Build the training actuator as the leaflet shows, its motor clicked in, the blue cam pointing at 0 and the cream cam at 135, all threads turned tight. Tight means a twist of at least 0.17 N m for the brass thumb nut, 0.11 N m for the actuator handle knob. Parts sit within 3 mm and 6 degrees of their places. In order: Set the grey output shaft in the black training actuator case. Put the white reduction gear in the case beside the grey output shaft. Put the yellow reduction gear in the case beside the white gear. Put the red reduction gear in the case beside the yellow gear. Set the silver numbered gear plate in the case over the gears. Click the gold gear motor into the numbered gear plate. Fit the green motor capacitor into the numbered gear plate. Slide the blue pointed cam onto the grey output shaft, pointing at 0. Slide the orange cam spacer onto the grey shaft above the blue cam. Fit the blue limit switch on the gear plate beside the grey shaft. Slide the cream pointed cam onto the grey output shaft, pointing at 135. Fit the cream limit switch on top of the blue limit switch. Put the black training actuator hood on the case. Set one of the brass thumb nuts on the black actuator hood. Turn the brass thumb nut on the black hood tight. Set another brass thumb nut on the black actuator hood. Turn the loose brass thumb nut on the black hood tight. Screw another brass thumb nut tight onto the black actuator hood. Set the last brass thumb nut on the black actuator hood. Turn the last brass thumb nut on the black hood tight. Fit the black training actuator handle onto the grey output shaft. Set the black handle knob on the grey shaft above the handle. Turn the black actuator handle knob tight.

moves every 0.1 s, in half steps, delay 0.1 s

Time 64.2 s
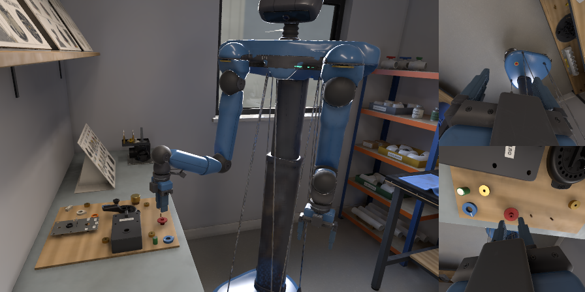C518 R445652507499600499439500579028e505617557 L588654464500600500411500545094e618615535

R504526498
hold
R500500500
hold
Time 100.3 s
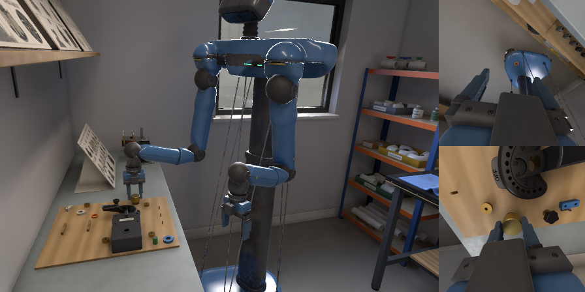C518 R406662548500600500405500469041e474617589 L519654475500600500432500574094e572615532

R500418500497500504500
R500438500499500503500
hold
hold
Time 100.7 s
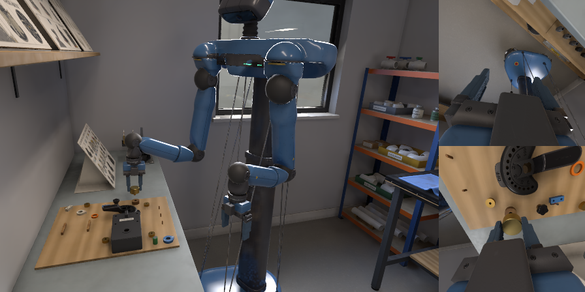C518 R406650548498600499405498469041e473616589 L519654475500600500432500574094e572615532

hold
B500499499
R500498500 B498496491
B494491477
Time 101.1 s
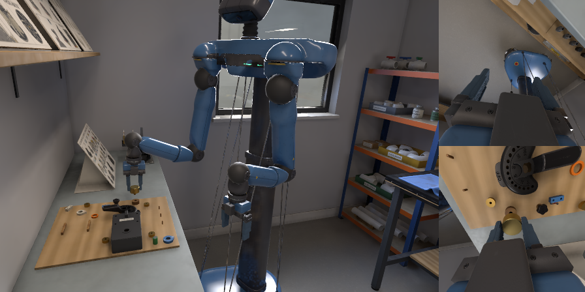C518 R406651549498600499405498469041e473616590 L519654475500600500433500574094e571615533

R499498503 B490484462
B487478449
B485474439
B484472433
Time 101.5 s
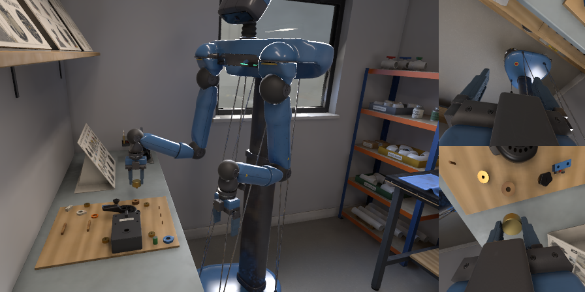C518 R403650574498600500402498481041e475616609 L505654487500600500443500582094e564615538

B483472432
B484474436
B486477443
B489482454
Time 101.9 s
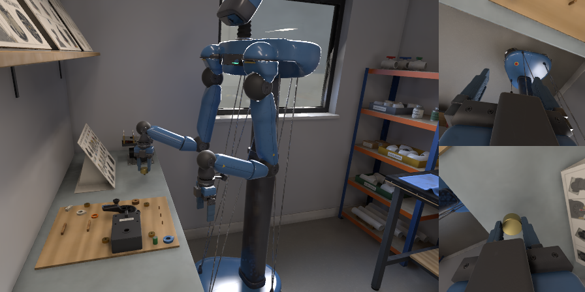C518 R404651616498600499400498502041e481616634 L487654510500600499461501592094e555615546

B492487467
B496494483
hold
hold
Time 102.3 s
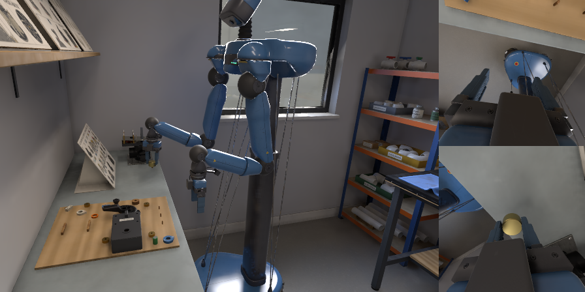C518 R408651632498600499401498510041e485616641 L481653520500600499468501595094e552615549

hold
hold
hold
R496496509 B500500500
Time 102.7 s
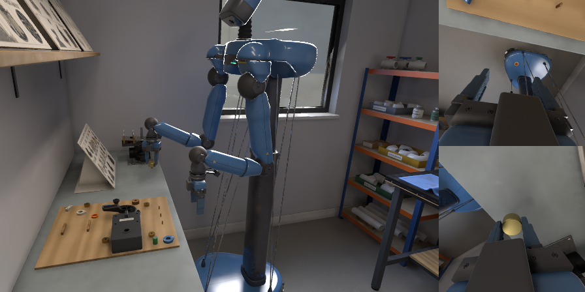C518 R408650630498600500401498510041e485616641 L481654518500600500468500595094e552615549

R472476533499494507500
R447454555501488515500
R436446568502488517500
R433446571503488514500
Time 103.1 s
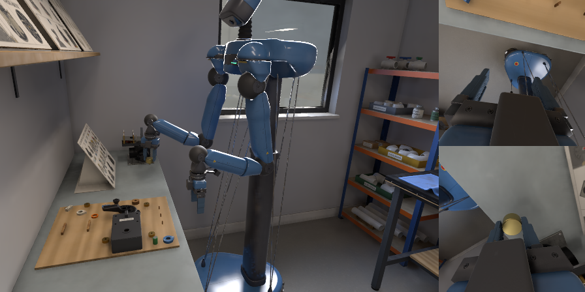C518 R400644639490600500401490504041e478615642 L481654518500600500468500595094e552615549

R434446573505488513500
R436446572507488512500
R436444572508488511500
R438444571508488511500
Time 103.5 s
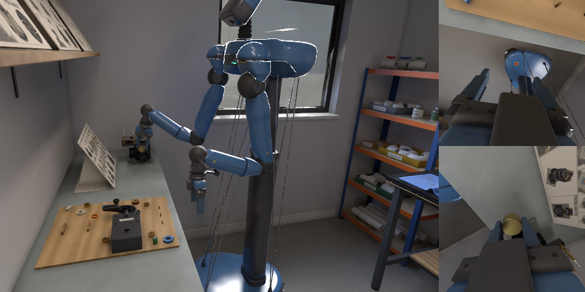C518 R385632655481598502402481494041e465611647 L481654518500600500468500595094e552615549

R438444571507488510500
R438446571507488505500
R438446571508488503500
R438446571507488501500
